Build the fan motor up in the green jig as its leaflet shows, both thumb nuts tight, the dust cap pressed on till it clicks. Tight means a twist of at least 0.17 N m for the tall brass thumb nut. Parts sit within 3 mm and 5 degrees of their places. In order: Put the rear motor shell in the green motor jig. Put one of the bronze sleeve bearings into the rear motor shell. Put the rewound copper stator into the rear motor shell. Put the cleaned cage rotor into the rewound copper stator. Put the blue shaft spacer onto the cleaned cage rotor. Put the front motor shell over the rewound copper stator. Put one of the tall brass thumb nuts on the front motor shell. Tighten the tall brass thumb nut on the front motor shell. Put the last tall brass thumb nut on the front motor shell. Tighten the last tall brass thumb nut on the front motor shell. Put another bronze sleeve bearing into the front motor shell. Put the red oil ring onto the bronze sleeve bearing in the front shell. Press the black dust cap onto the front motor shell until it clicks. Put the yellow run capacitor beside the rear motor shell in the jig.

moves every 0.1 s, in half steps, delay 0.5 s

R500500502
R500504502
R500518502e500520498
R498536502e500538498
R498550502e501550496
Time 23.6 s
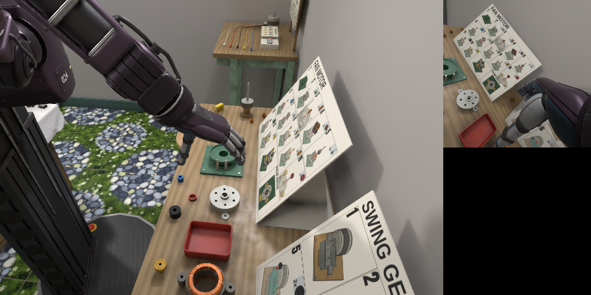C539 R494580345500600500598500520081t513490603i518589604m503590605r489590602l476588586e427488334

R500550502e501550494
R499546504e500548498
R499532504e496536507
hold
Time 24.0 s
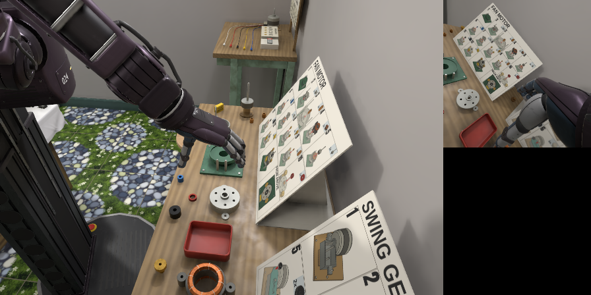C539 R494583345500600500598500520081t513490603i518589604m503590605r489590602l476588586e427489333

R500502502
hold
hold
hold
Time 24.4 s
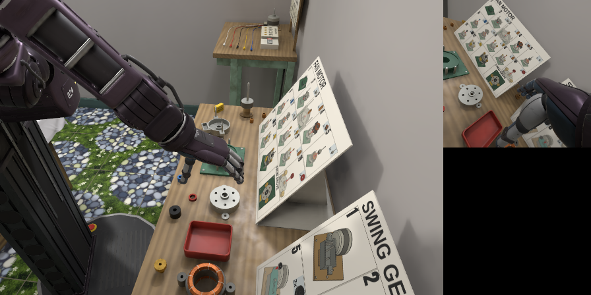C539 R494593346500600500598500521081t513490603i518589604m503590605r489590602l476588586e427499333

hold
hold
Ri501500500r500491501l500498501
Rm501500500r500464495l502480506
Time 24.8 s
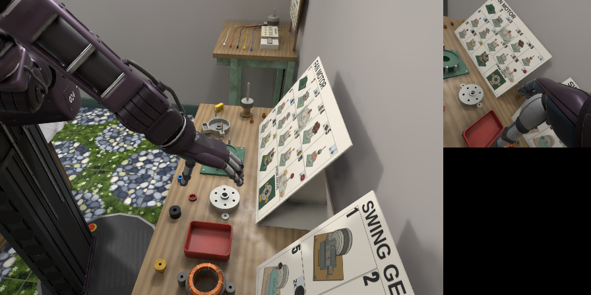C539 R494594346500600500598500521081t513490603i518589604m503590605r489590602l476588586e427501334

Ri502500500m502500500r502446473l505455497
Rr502457456l506449473
Rl503468461
Rl502490471
Rl500500486
Rr500500496
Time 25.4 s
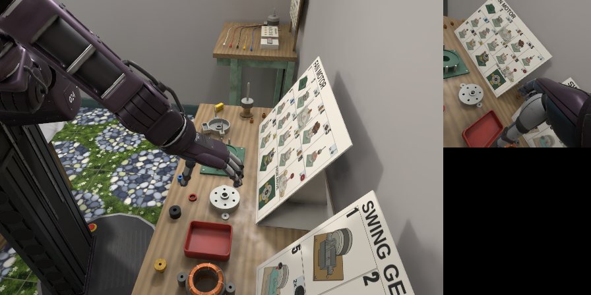C539 R494594346500600500598500521081t513490603i518589604m503590605r489584603l476586587e427501334

Rr500501497l500501498
R498498498500502498500r500501497l500500499
R500496490503506495500
R502494482508508493500
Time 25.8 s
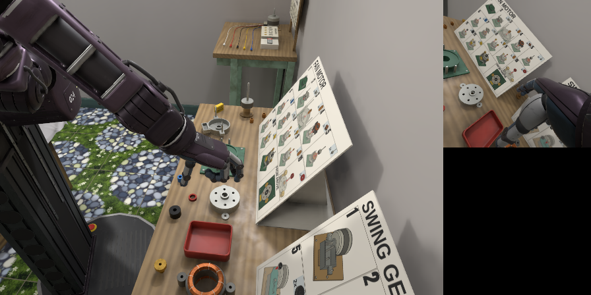C539 R494594346500600500598500520081t513489603i520589604m505590605r491533560l482532555e427501334

R503492476510512490500
R504494472511514488500
R503498470513518487500
R505502470518520485500
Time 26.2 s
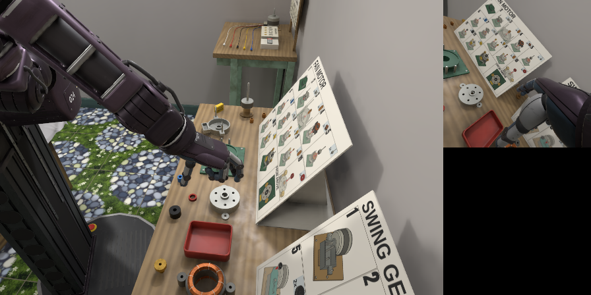C539 R494594345500600500598500520081t513489603i520589604m505590605r491534556l482533551e426501333

R504510472521520486500e458570423
R507518479525520487500
R508526492527518488500
R514534509529516490500e479608436
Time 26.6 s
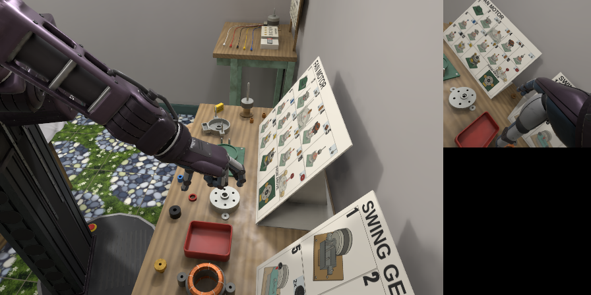C539 R495593341507600506599492512081t513489603i520589604m505590605r491534556l482533550e421505326

R520540531530510492500e492624443
R525542555531506497500e506634454
R531540583531500499500e527636471
R533532612529492500500e549630490
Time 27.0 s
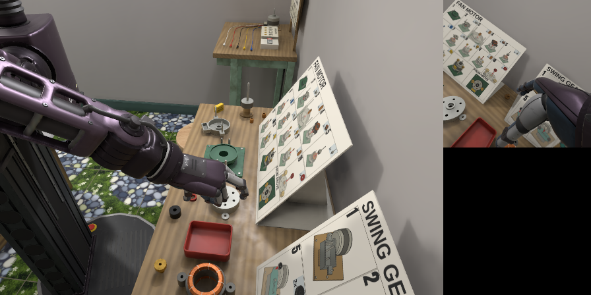C539 R496594335518596519598482496081t513489603i520589604m505590605r491534556l482533550e413518311

R535522639527484500500e568626509
R530508660524476501500e586614529
R522494679520468502500e602594549
R508480694512460503500e612572566
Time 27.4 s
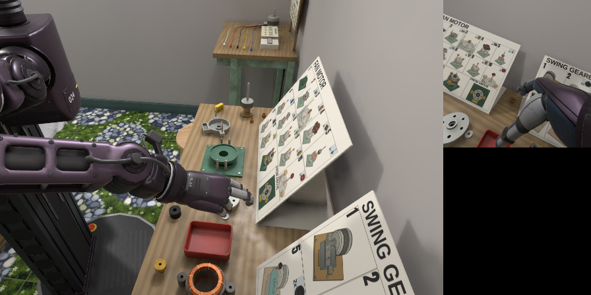C539 R499601339525590535597479485081t513489603i520589604m505590605r491534556l482533550e411542300

R488470700504456501500e616546579
R468464700498452502500e617526593
R450460688490450498500e610504604
R435460674482450496500e601482608
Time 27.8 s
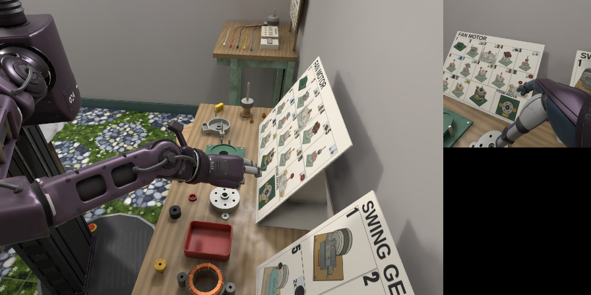C539 R506607367520580556598483490081t513489603i520589604m505590605r491534556l482533550e424567301

R422462657475450490500e591460614
R415468635470452487500e576448611
R413472614467454484500e562438610
R417478590465458482500e545434600
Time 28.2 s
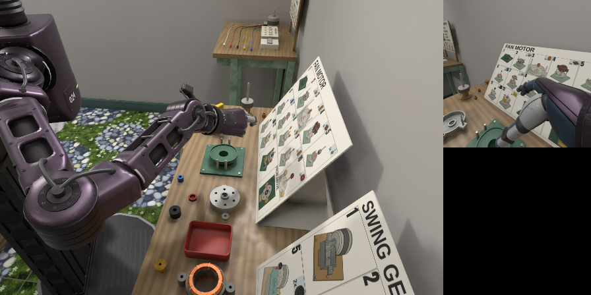C539 R505601407500578562597485519081t513489603i520589604m505590605r491534556l482533550e448578317

R423486571465462480500e533432593
R431492554467468481500e520432584
R442496540469474481500e512442576
R453496528473478482500e505450562
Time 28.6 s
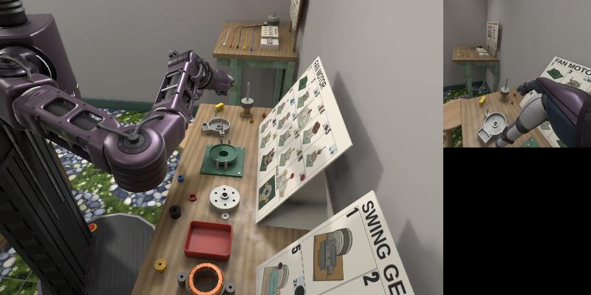C539 R490595438485587546584486553081t513489603i520589604m505590605r491534556l482533550e467572339

R463498520477482485500e501456551
R473500512482488488500e498464538
R482500508490492492500e496474526
R491500504495496497500e497486512
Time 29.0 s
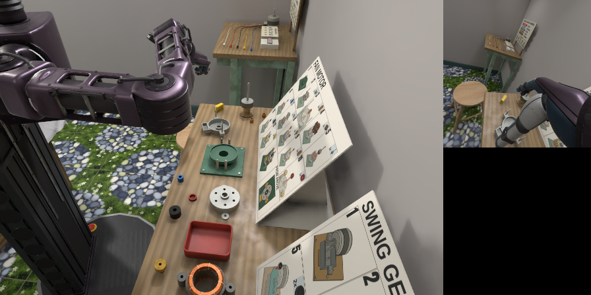C539 R476592452488597523567491574081t513489603i520589604m505590605r491534556l482533550e474558359

Re499496506
R498500502
hold
hold
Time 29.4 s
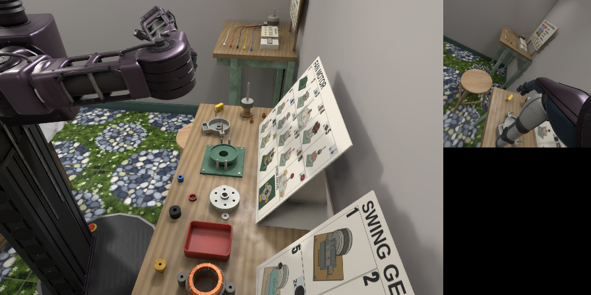C539 R468592457498600503554499584081t513489603i520589604m505590605r491534556l482533550e475549370

hold
hold
R498498502
hold
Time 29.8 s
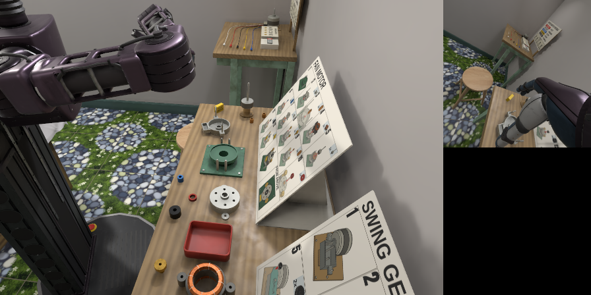C539 R467592457500600500553500585081t513489603i520589604m505590605r491534556l482533550e474548372

R497498503
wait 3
R513500499
R531502497
R553514493
R567526494
R575542492
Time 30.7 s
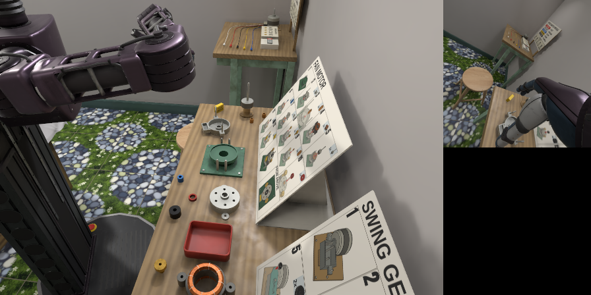C539 R466592457500600500553500585081t513489603i520589604m505590605r491534556l482533550e474548372

R580552491498500498500
R574564492
R565570494
R548572496e500538498
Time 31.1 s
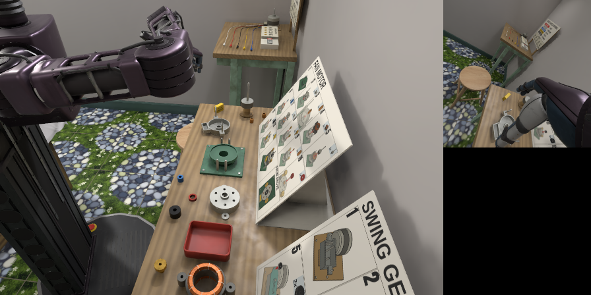C539 R472593456500600500553500585081t513489603i520589604m505590605r491534556l482533550e475549370

R531568497
R515554499
R506538501
R500520502
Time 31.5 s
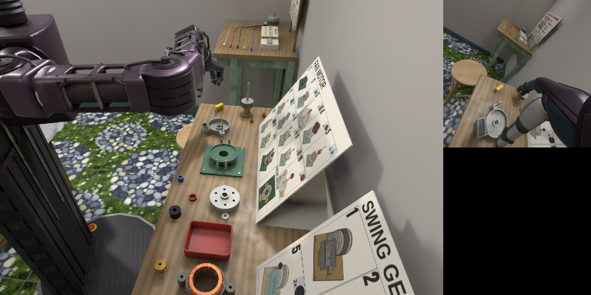C539 R490605454500600500552500585081t513489603i520589604m505590605r491534556l482533550e475557367

hold
hold
hold
hold
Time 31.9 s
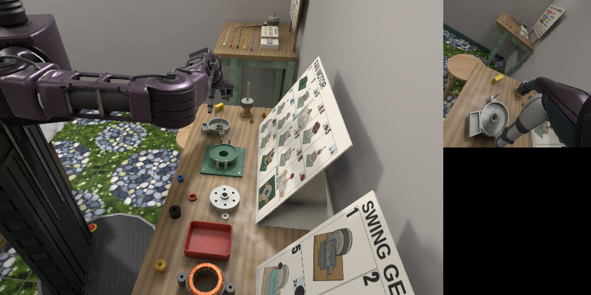C539 R496617453500600500552500585081t513489603i520589604m505590605r491534556l482533550e475565367

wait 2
R500516502500494500500
R499534504500490500500
R497550503
R497556503500496500500
R498558502
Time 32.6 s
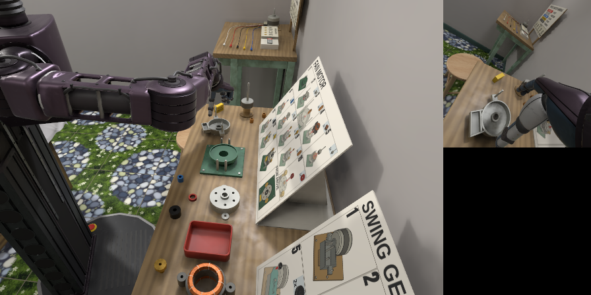C539 R496619453500600500552500585081t513489603i520589604m505590605r491534556l482533550e475566367

R498554502
R498544500
R498532502
R498518502
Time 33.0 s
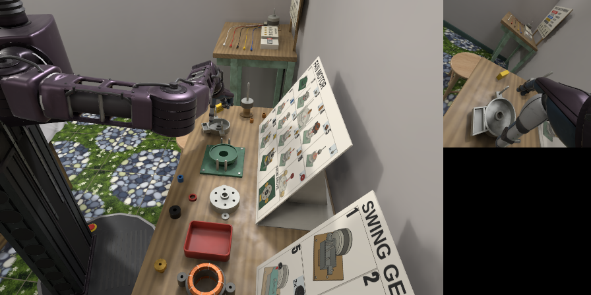C539 R496627454500600500549500587081t513489603i520589604m505590605r491534556l482533550e475570368

hold
hold
hold
hold
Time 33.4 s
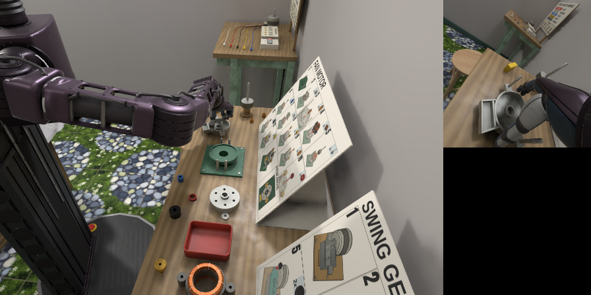C539 R496637454500600500548500588081t513489603i520589604m505590605r491534556l482533550e474577369

Rt500505501i500492501m500495500
R498498502500502500500
Rm500495500
Rt500505500i500501500m500495500
Rt500508502i500496501m500497501l501500499
Rt500519502i499490501m500493500r500500498l501500498
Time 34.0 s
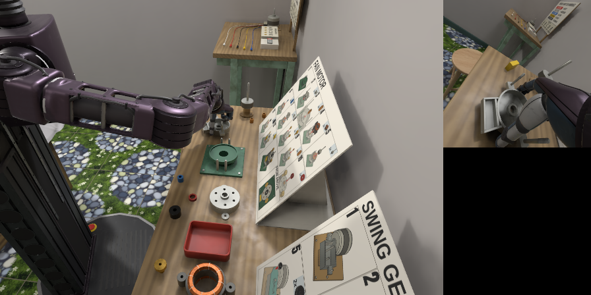C539 R496638454500600500548500588081t513489603i520589604m505590605r491534556l482533550e474578369

Rt501530501i499483501m500487500
Rt502532500i499482501m500485499r500500497l501500498
Rt502532499i499481501m500485499l501500498
Rr500500498
Rr500500498l500500498
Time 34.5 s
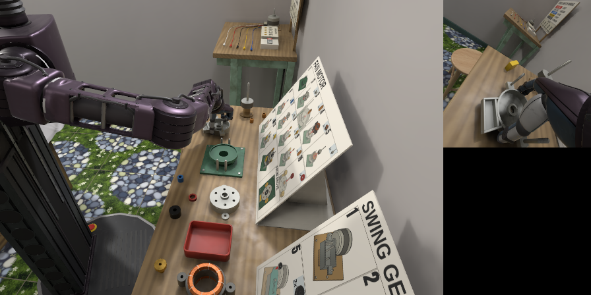C539 R496638454500600500549500587075t513496604i520583605m505583605r491534556l482532550e474578369

Rt502530499r500500498l500500498
hold
R498488500t502528500i498482501m500486500r500500498l500501498
R498468498500502500500t502527500i498483501r500501498e504476493
R499446485500508500500m500487500e506462483
R501430469500514500500t501527500m500487499r500501498l500501499
R502430445500518500500t501528500
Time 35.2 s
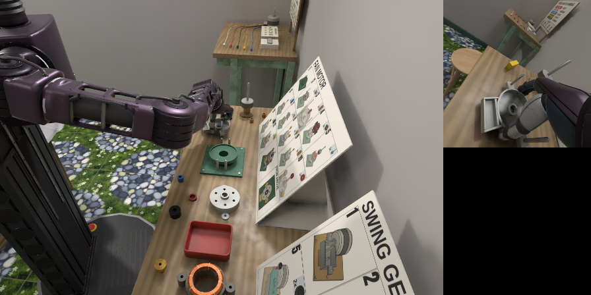C539 R496638454500600500549500587071t513498605i520581605m505582605r492534551l482533546e474578369

R504436425500520500500
R506452409500520500500
R508462401498520500500
R506478399498522500500t500527500r500501499l500501499e472484416
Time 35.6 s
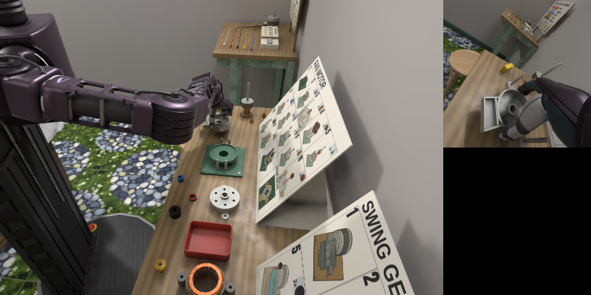C539 R496633453500600500551500586071t513498605i520582605m505582606r492534549l482534544e474574367

R506492399500522500500e465490417
R506508409500518502500e465498427
R504524427498516502500e471510446
R502530453498512500500e480516469
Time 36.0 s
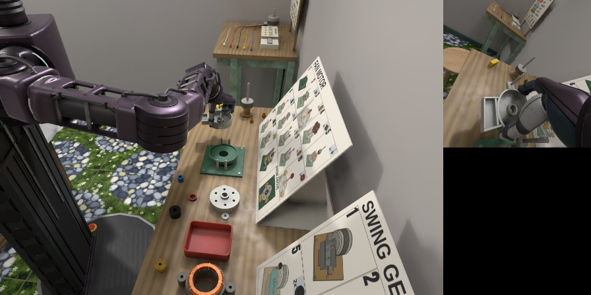C539 R498620436500600501563499578071t513498605i520581605m505581606r492535548l482534543e473568354

R501532478t500526500m501488499e488514481
R499526494500502500500
hold
hold
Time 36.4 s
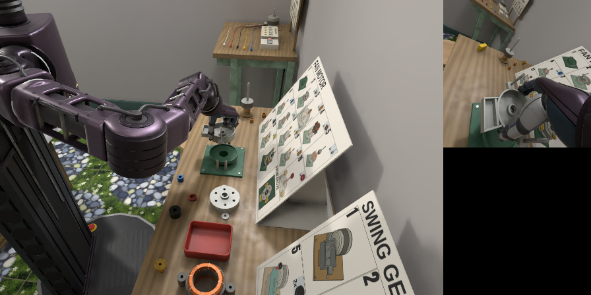C539 R499619416500600501573500568071t513498605i520581605m505581606r492536547l482535542e466566337

Rt501525500i499484501
hold
Rt502524500
Rm500489500
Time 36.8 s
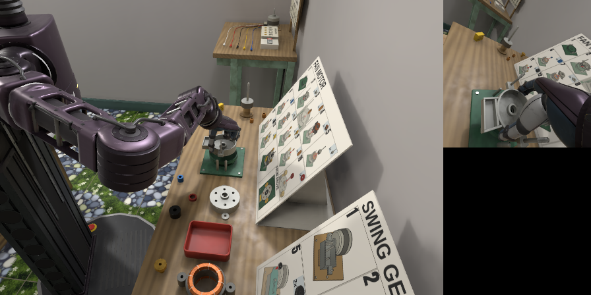C539 R500625412500600500576500565071t512498605i520581605m505582605r492536547l482535542e463569333

Rt502523501i498485501
Rt501522501i498486501m500490500
R498500502t501520501i498487501m500491500
R500506502i499487501
R500512500502502500500
R500512500
R500510502t501519501
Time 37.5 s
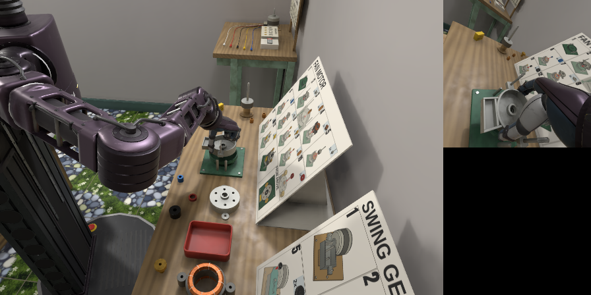C539 R500625412500600500576500565071t513498605i520581605m505582605r492536547l482535542e463569333

R500506502m500492500
R500504502
R500502502t501518501
R497502503
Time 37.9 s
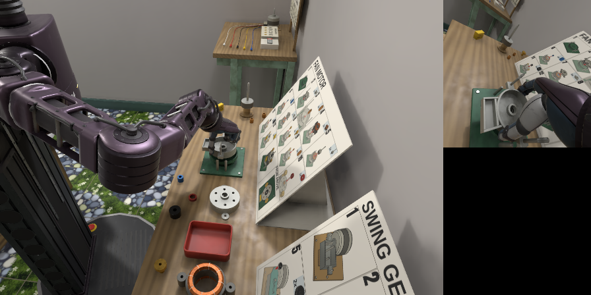C539 R500627412500600500576500564071t513498605i520581605m505581605r492536547l482535542e463570333

R495502503
R496500501
R498500500
R498502500
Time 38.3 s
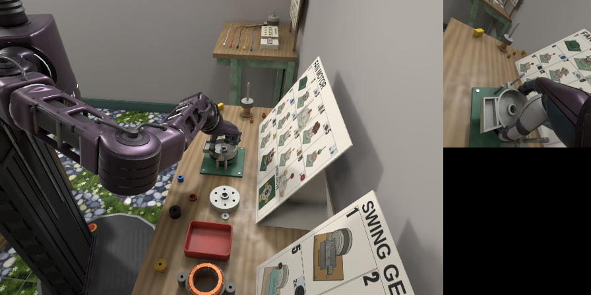C539 R500629412500600501577499564072t513497605i520581605m505582605r492536547l482535542e463571333

R498504502
R498506502
hold
R498502502t503517501i498488501
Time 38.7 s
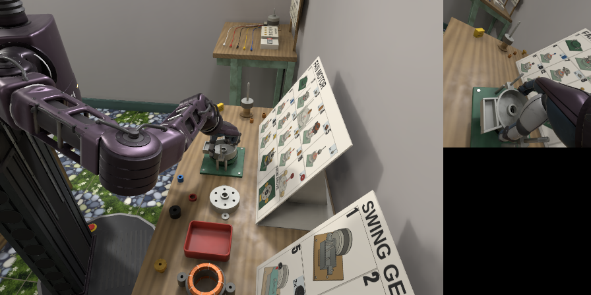C539 R500629412500600501577499564072t512497605i520581605m505582605r492536547l482535542e463572333

hold
hold
Rt502513501i499491501m500495500
Rt501504501i500497501m500498500
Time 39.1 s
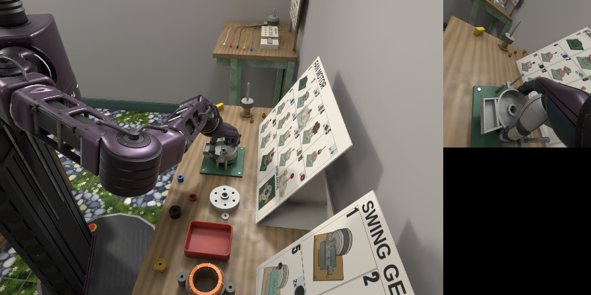C539 R500631412500600501577500564072t512497604i520581605m505582605r492536547l482535542e463572333

Rt500499500i500501500m500501500
Rt500497500i500503500m500503500
Rt500496499i500503500m500505500
Rt501494499i500507499m500507500r500500503l500499503
Ri500505499r500499503l501497503
Rt501498500m500502500r500498506l500499504
Rr500500504l501498503
Rr500500502
Rr500500502l501499502
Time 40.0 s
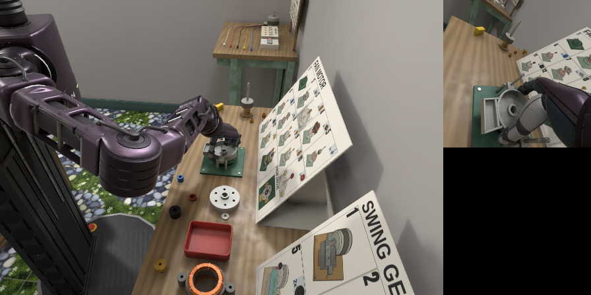C539 R500631412500600501577499564079t512493604i520585605m505585605r492536547l482535542e463572333

Rr500499503
R500498502r500500502
R500486502l500500501
R498474502r500500501
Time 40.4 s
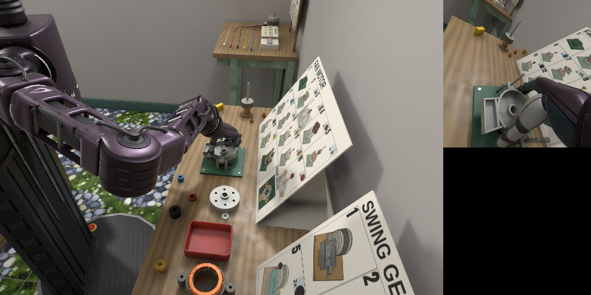C539 R500631412500600501577499564081t513489603i520590604m505590605r492534552l482533547e463572333

R498470502
R498472502l500501501
hold
R498492502
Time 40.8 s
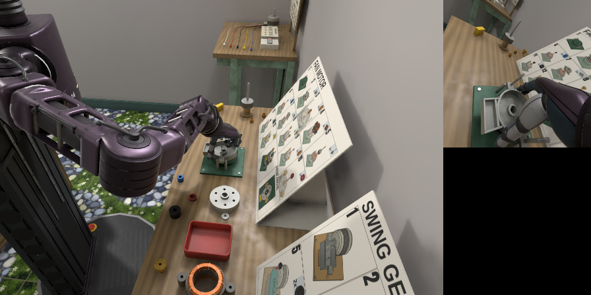C539 R500631412500600501577500564081t513490603i520590604m505589605r492534555l483532549e463572333

hold
hold
hold
R500478502t500512501i500488501m500488500
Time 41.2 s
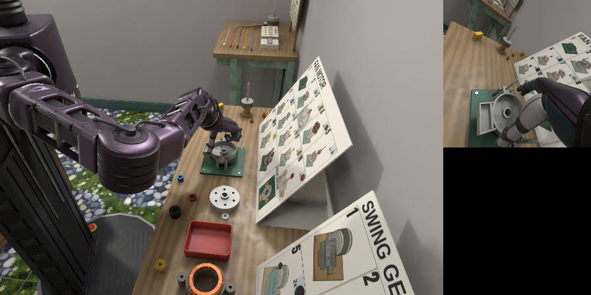C539 R500625412500600501577499564081t513490603i520590604m505589605r492534556l482533550e463570333

R499456504
R502440509500504500500t500514500i500487500m501489499e507464508
R506436520498510500500t500511500i500489500m501489500
R516444538498514500500t500513500i500488500m500488500
R524458559500518500500t500514500i500488500m500488500
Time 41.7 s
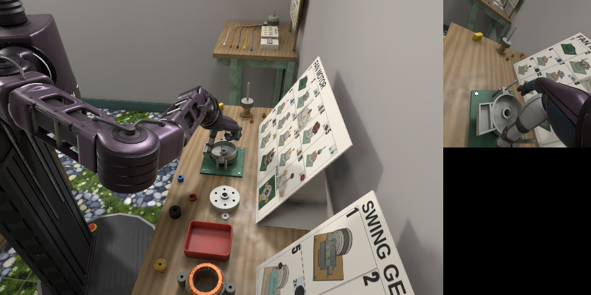C539 R500625412500600501577500564081t513490603i520589604m505589606r492534556l482533550e463569332

R536474580500522500500t500511500i500489500m500488500
R539492591500524500500t501509499i500496500m500496499r500500499l500500499
R542506597498524500500t500501500i500496500m500496500l500499500
R542518597498524498500t500508498i500494499m500495499l500500499e526506614
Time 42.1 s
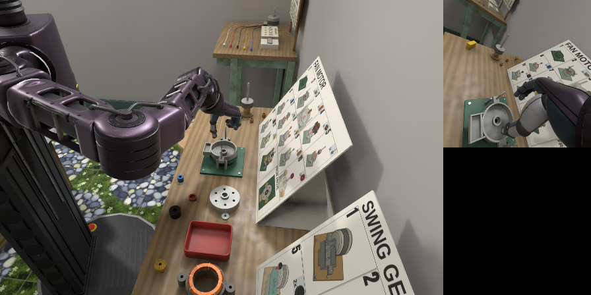C539 R501613414500600501580500561053t513507604i520571605m506573605r492534556l482533550e464563334

R542528597500524498500t502522493i499487497m499487496r500500498l500500498
R541534593500526498500t500505499i500497499m500497499r499500500l500501500
R540542589500526498500t499492502i500505501m500503501l500500501
R538548586500524498500
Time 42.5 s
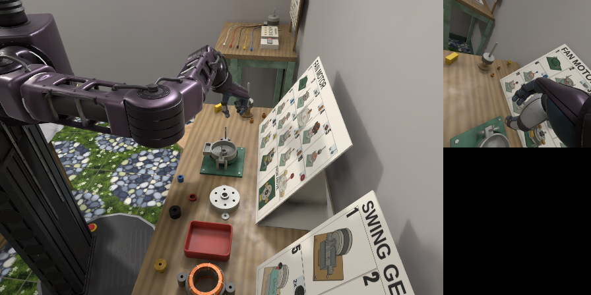C539 R509609430499600501588500548028t513520604i520560605m505561605r492534555l482533550e472561350

R532552577500522498500r500500501
R525552563498520498500
R518546541498514498500
R509536523501508496500
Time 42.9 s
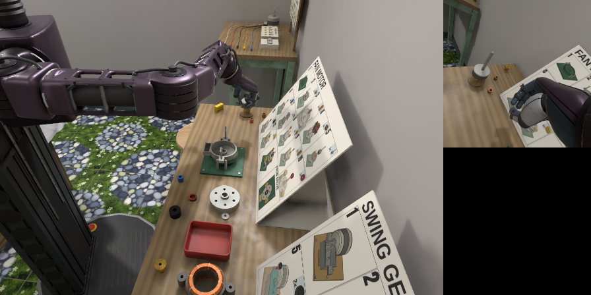C539 R518615449499600500595501532009t514532601i519552604m505553603r492534554l482533549e476564373

R505522507501504496500
R500508502500502498500
hold
hold
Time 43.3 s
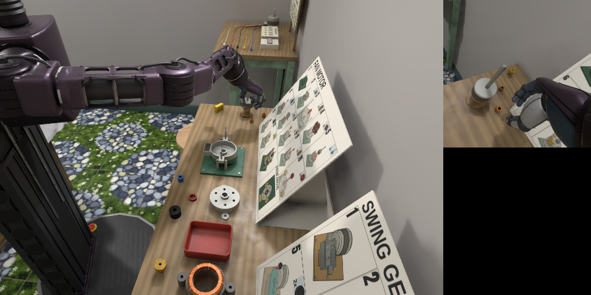C539 R524625463499600500598502517026t512520604i520559605m505558605r491534555l482533550e472571396

hold
R500520500
R500542500
R500548500
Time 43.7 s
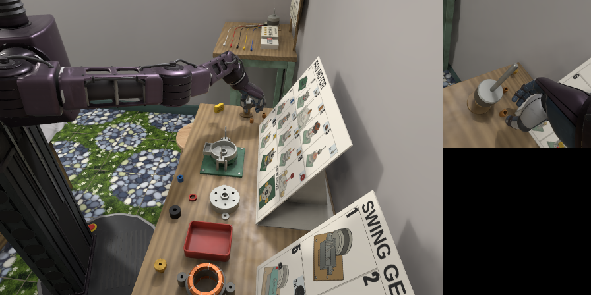C539 R525629465500600500599500514026t512520604i520559605m505558605r491534556l482533550e469574402

R500538500
R500520500
R498508500
hold
hold
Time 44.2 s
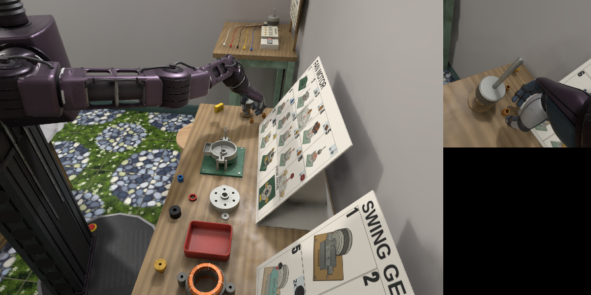C539 R525633465500600500599500514026t512520604i520559605m505558605r491534556l482533550e468576403

hold
R498498502500500498500t500505500i500490500m500491500
hold
R498498502t500505500i500494500m500496500
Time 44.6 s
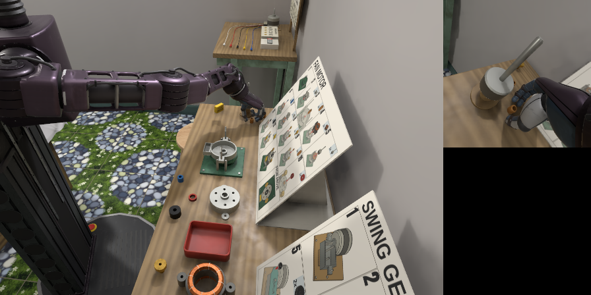C539 R525638465500600500599500515026t512520604i520559605m505558605r491534556l482533550e467580405

Rt500504500i500497500m500497500
Rt500504500
Rt500504500
Rt500503499i500497499
Rt501507497i499495498m500497498r500500498l501500498
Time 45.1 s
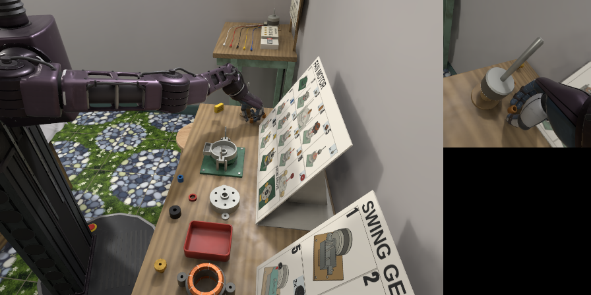C539 R525638465501600500599499515014t512524604i520551605m505551605r491534556l482533550e467580404

Rt501508497i499495498m500496498
Ri499495499m500496498r500500497
Rl501500498
Rr500500498
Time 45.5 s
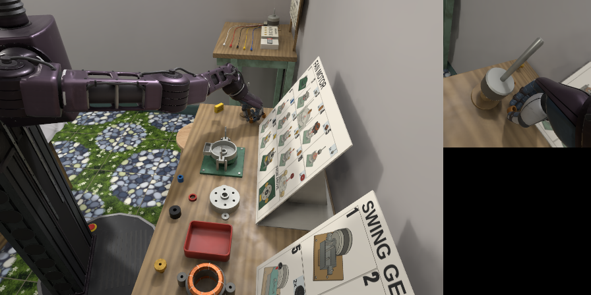C539 R525638465501600500599499515009t512528605i520549606m505550605r491534556l482533550e467580404

Rr500500498l500500498
Rr500500498l500500498
hold
R497486497r500500498l500500498
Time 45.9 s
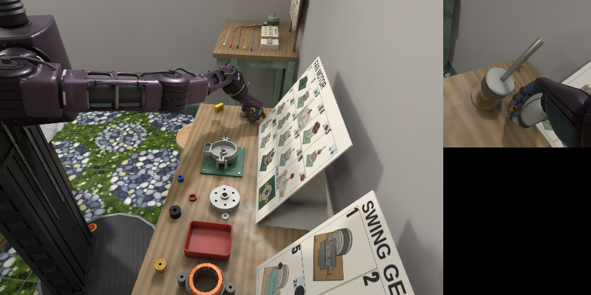C539 R525638465501600500599499515007t512529604i520548605m505548604r491534553l482533548e467580404

R495464495
R488440481
R478422460r500501498l500501499
R469418438
R462420422e529442398
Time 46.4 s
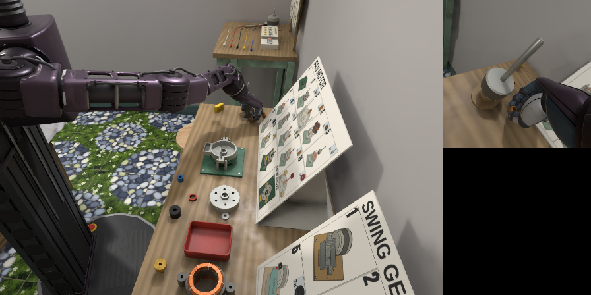C539 R525638465500600500599500515007t512529604i520548606m505548604r492533550l482533545e467580404

R458430413e519420394
R455440408
R452452403
R450460401500500502500e484390406
